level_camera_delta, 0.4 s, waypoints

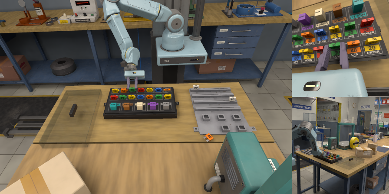R -109 563 721, -2 48 -88, -100 -1 2, 26. Base. Camera 1485, -3 66 75, 100 5 0

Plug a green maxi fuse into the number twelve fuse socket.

R500512499501500500490 B500500500
